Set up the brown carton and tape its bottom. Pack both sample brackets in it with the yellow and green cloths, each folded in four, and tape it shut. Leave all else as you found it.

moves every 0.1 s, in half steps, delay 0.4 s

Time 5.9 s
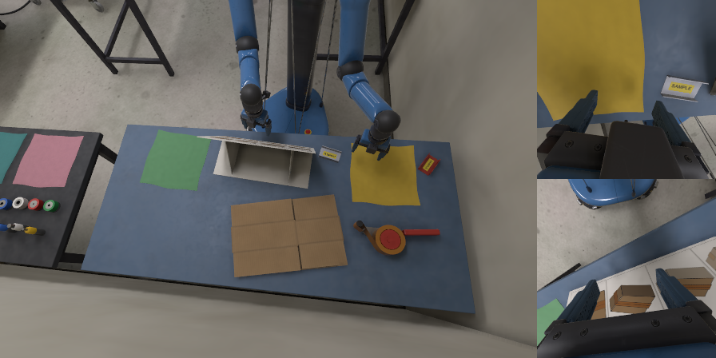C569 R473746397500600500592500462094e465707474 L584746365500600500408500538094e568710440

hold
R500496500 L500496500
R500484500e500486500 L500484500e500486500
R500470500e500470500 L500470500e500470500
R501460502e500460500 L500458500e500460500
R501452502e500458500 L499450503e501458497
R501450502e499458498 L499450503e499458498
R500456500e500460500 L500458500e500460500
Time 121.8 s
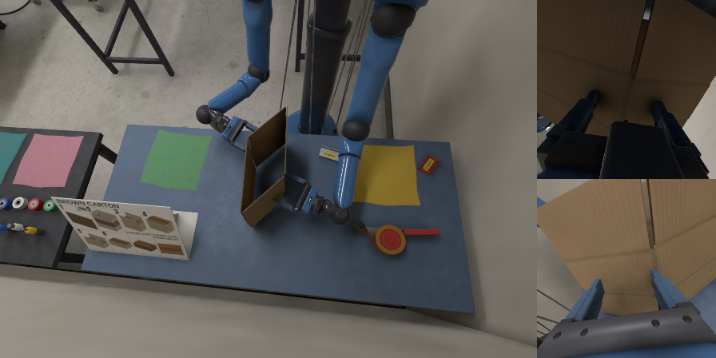C569 R475727370586518453451508413078e475728458 L496729325411498545455502411094e567715375

R502504499 L497504504
R502506499 L497504504
R500506500 L497504504
R498506501 L501504502
R494506501 L505504502
R490504503 L507504501
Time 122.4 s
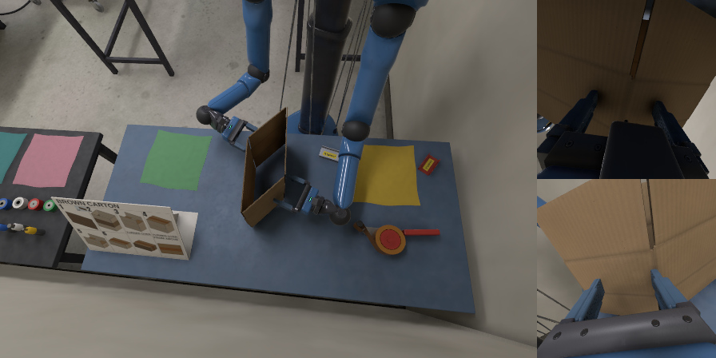C569 R475727370586518453451508413078e475728458 L496729325411498545455502411094e567715375

R490502503 L508502498
R491502504 L508500498
R491502504 L508500498
R488500504 L506502499
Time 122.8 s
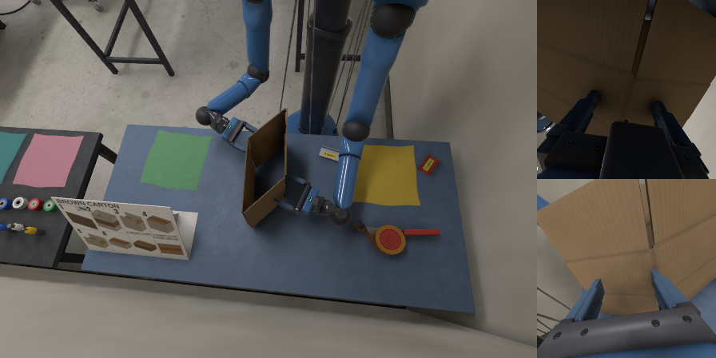C569 R474729370586518453451508413079e475728458 L496730325411498545455502411094e567715375

R488500504 L506502499
R491500504 L508500498
R491500504 L508500498
R490500503 L508500498
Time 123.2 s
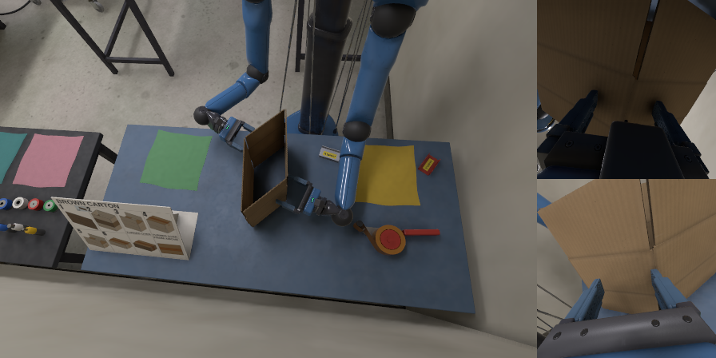C569 R471729371586518453451508413079e474728458 L498731325411498545455502411094e568715375

R490500503 L508500498
R490500503 L508500498
R488500504 L506500499
R488498504 L506500499
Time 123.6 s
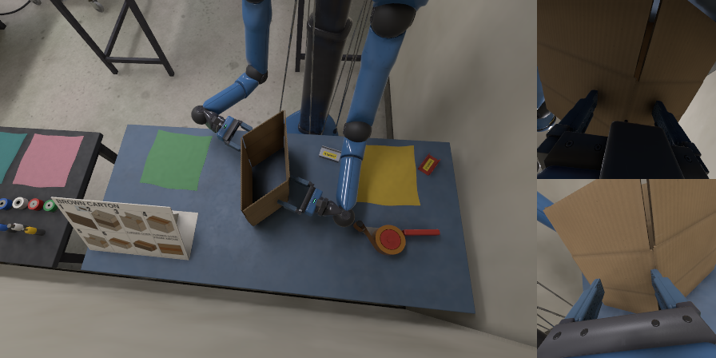C569 R469729372586518453451508413079e473728457 L500731324411498545455502411094e568715374

R490498503 L506500499
R490500503 L506500499
R490500503 L506498499
R491500504 L508498498
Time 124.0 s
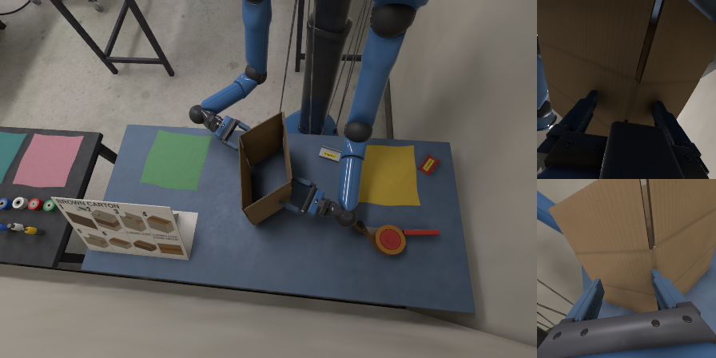C569 R467729373586518453451508413079e472728457 L501731324411498545455502411094e569715374

R489500505 L508500498
R488500504 L506500499
R490500503 L506498499
R490500503 L506498499
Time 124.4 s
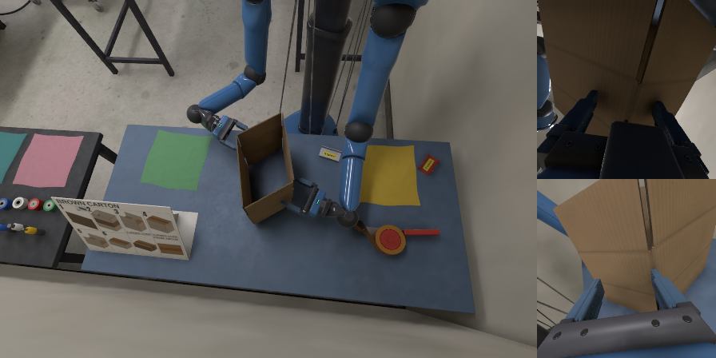C569 R464729373586518453451508413079e471727456 L503731323411498545455502411094e569715374

R488498504 L507500501
R488498504 L505500502
R490500503 L504500500
R490500503 L506500499
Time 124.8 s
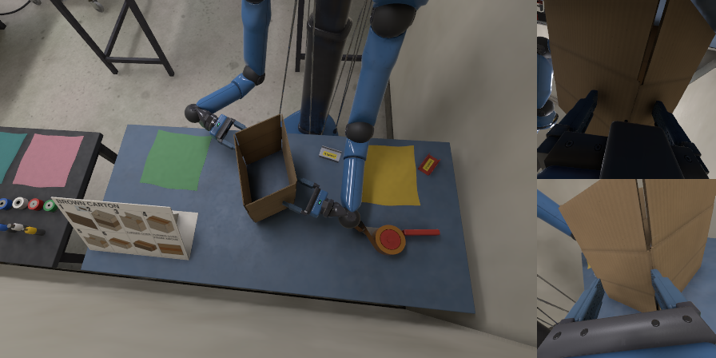C569 R462729374586518453451508413079e470727455 L504731323411498545455502411094e570715373

R490500503 L506500499
R490500503 L504500500
R490500503 L504498500
R488500504 L505498502
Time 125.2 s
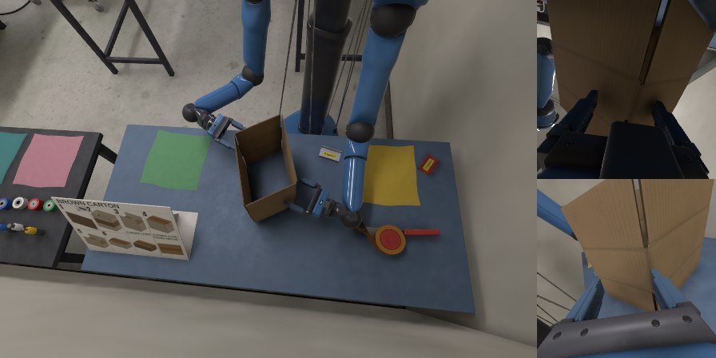C569 R460729375587518453451508413079e469727455 L505731323411498545455502411094e571715373

R490500503 L505500502
R492498502
R496498500 L502500499
hold
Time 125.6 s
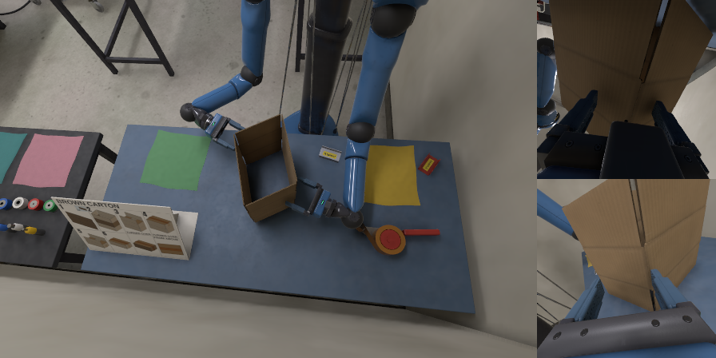C569 R457729376587518453451508413079e468727454 L507731323411498545455502411094e571715373

R500500500
hold
hold
R500498500 L500496500
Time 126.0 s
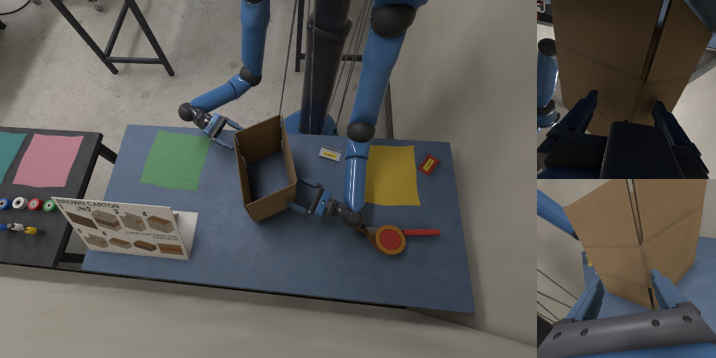C569 R456729376587518453451508413079e466727454 L507731323411498545455502411094e571715373

R500490500e501490502 L500490500e500490500
R500478500e501478502 L501480502e500478500
R501468502e501468502 L501468502e500466500
R501460502e501462502 L501458502e500462500
R501452502e500460500 L500450500e501460502
R500450500e500460500 L500450500e501462502
